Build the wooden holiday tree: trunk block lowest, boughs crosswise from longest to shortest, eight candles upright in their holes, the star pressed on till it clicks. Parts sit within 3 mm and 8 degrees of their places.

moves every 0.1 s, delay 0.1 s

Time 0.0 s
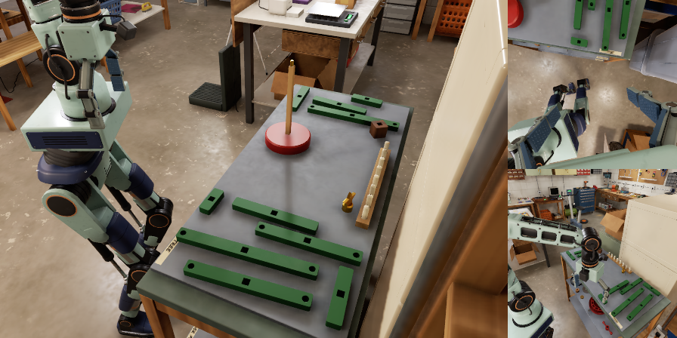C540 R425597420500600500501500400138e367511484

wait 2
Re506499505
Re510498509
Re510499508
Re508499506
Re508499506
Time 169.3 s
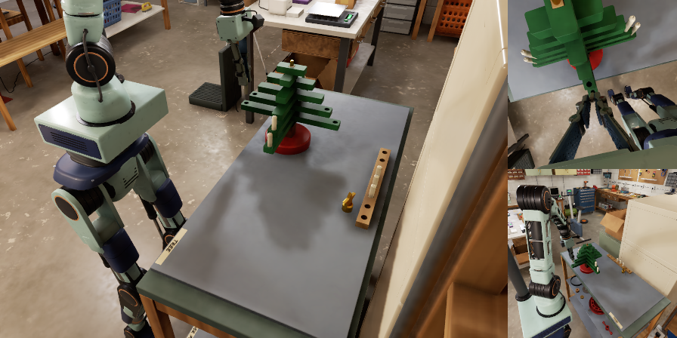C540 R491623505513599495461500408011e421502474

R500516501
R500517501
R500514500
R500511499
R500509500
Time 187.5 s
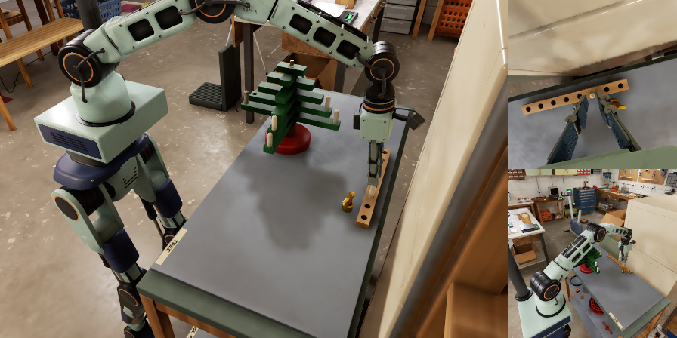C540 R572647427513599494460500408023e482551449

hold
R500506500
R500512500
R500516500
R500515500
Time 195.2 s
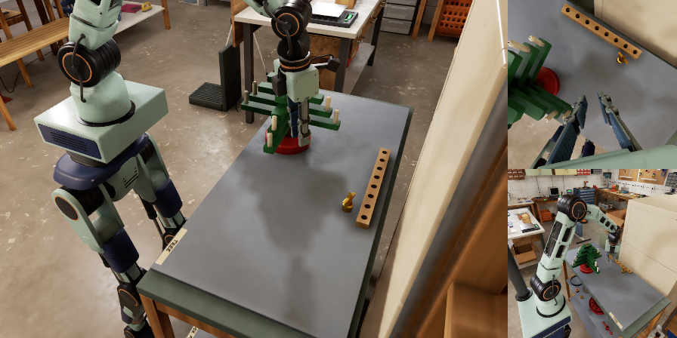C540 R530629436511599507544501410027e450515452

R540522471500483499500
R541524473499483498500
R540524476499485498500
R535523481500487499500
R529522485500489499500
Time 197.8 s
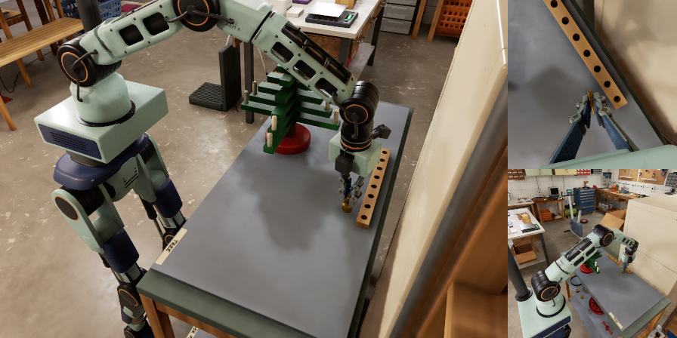C540 R557660419509599510573500432007e477549435

hold
R500499500
R500493500
R499484501
R497475506500499500500
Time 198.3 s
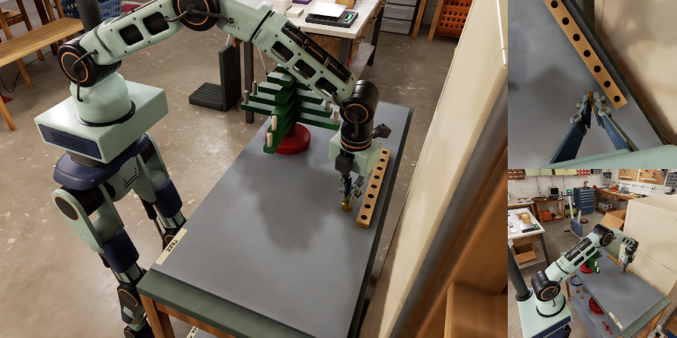C540 R557658419510599510573500432007e476547436

R494469513500498500500
R491464521500497500500
R488461527500496501500
R487460530500496501500
R486460531501496501500
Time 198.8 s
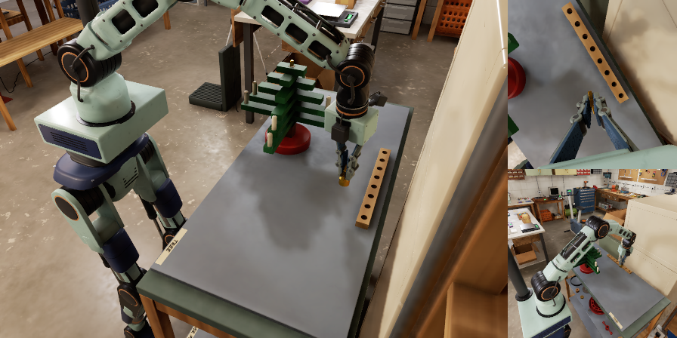C540 R553639429510599510577499436007e467532443

R486461532501496501500
R486463532501495501500
R485464534500495501500
R484465534500495501500
R484467535500495501500
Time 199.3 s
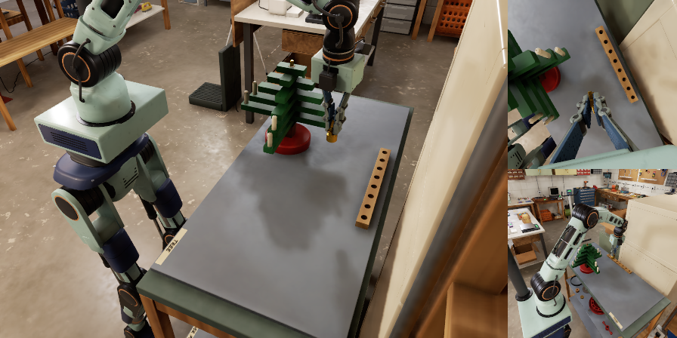C540 R545619447508599511582500442007e456519451

R484467536501496501500
R484468538501495500500
R483469538500495500500
R482472538500495501500
R482473539500495501500
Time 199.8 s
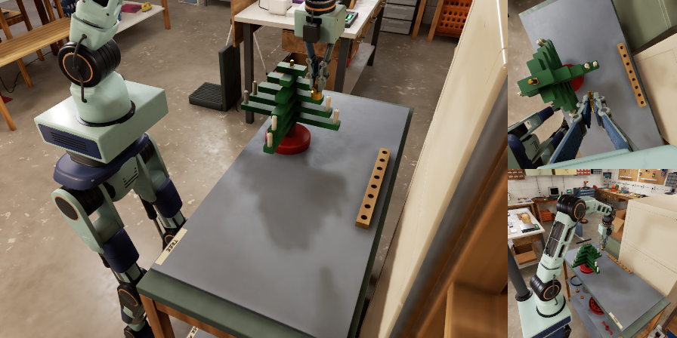C540 R535601467508599512586499450007e444510459

R482476540501494501500
R482479541501494500500
R484485537500495500500
R486492529500496501500
R491499520
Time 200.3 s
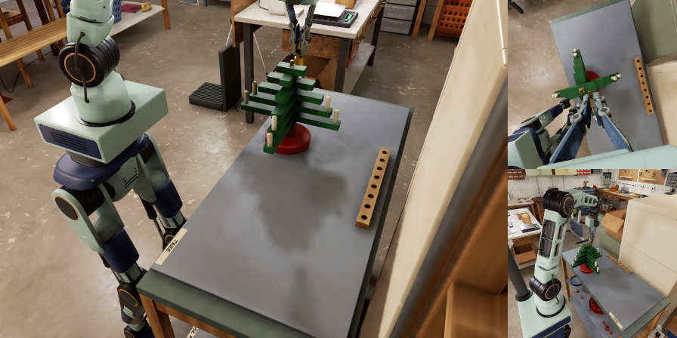C540 R526590488506599512591499458007e436507464

R495504511501499500500
R498504505
hold
hold
hold
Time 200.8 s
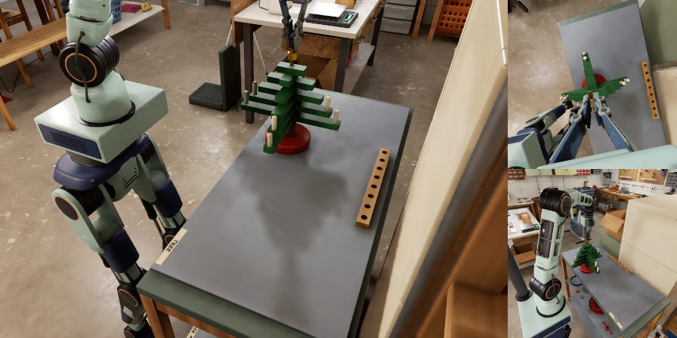C540 R524591492506599513592500460007e435506465

hold
R500501500498500501500
R501502500497500502500
R501504501497500502500
R500506500497500502500
R500508500
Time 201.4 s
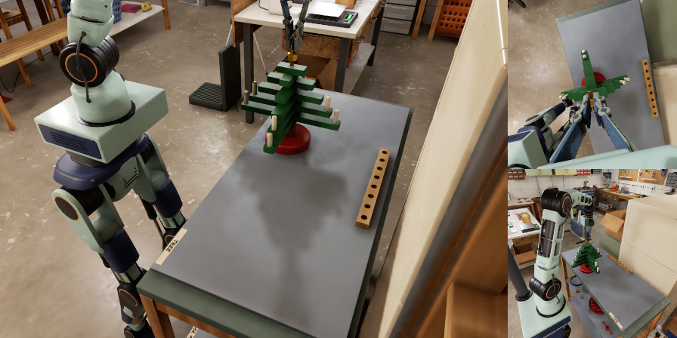C540 R524593492503600509592501460007e438507466

R500509500
R500510500
R500509500
R500507500
R500509500
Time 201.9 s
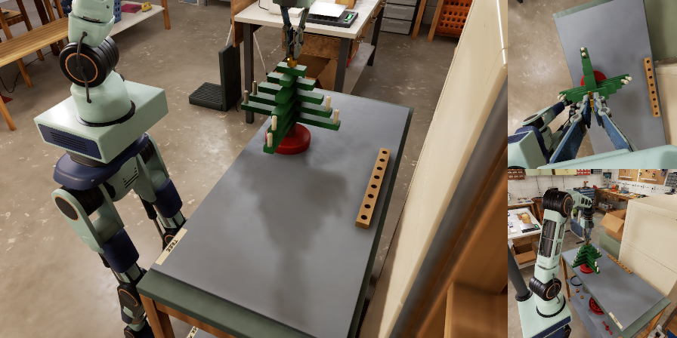C540 R524596492503600508592501460007e439508466

R500510500
hold
hold
R500505499
R500501499
R500499499
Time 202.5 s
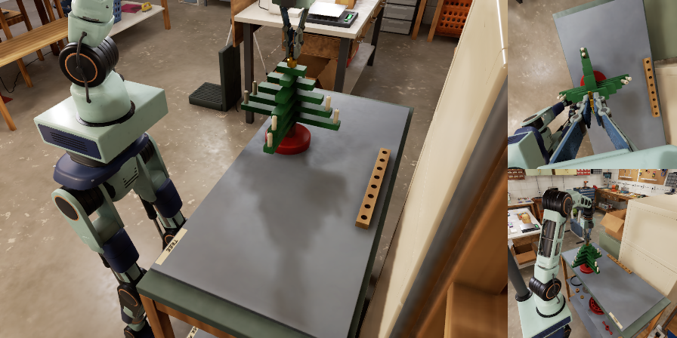C540 R524596492503600508592501460007e439508466

R500497499
hold
hold
R500498500
R500500500500500500521
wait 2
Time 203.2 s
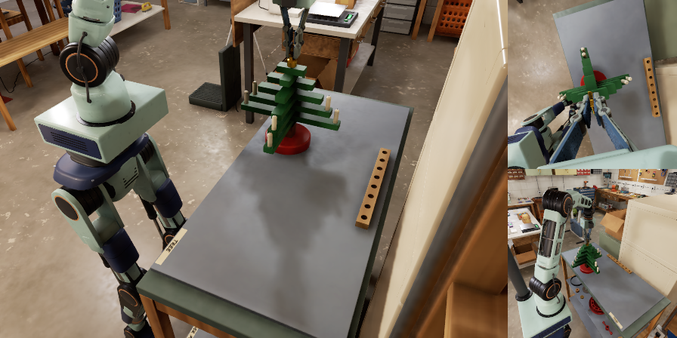C540 R524596492503600508592501460014e439508466

hold
R500499500
R500490500
R499479500
R495469502
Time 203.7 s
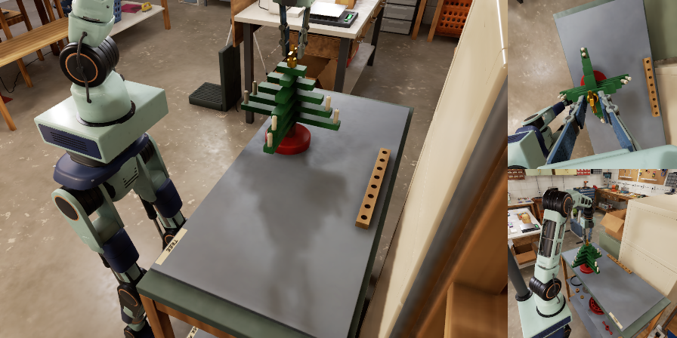C540 R524593492503600508592501460028e438507466

R488464504
R472467509
R459477513
R457485514
R464490511
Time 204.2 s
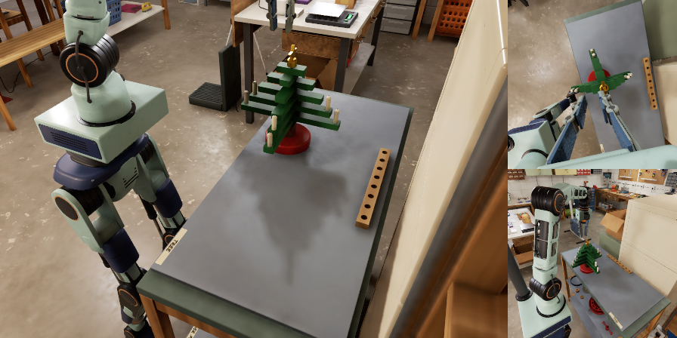C540 R511578496503600508592500460028e422502467

R474494508
R483496505
R492499503
hold
hold
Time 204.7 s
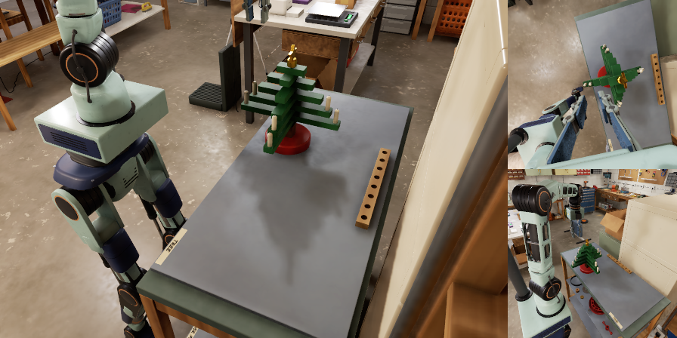C540 R500575500503600508592500460028e414501468

hold
hold
hold
hold
hold
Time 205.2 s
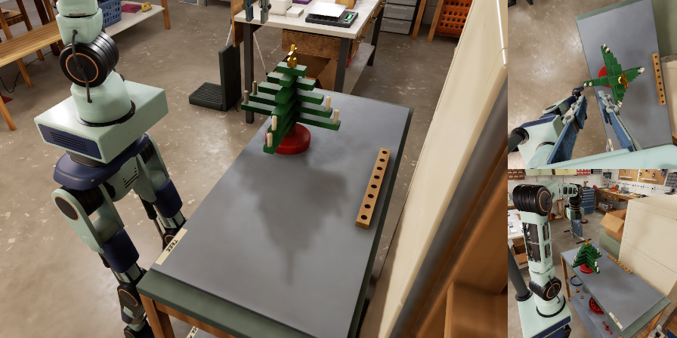C540 R500575500503600508592501460028e415501468

hold
hold
hold
hold
hold
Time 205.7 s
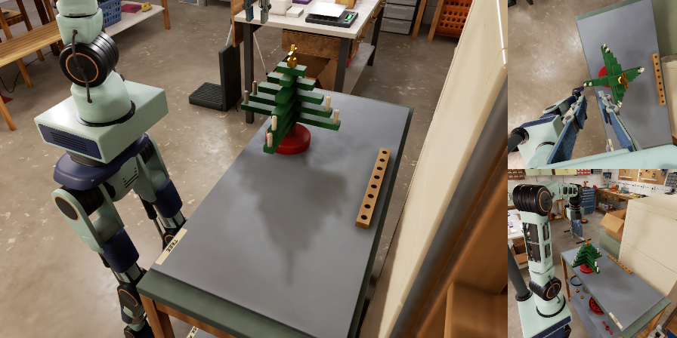C540 R500575500503600508592501460028e415501468

done
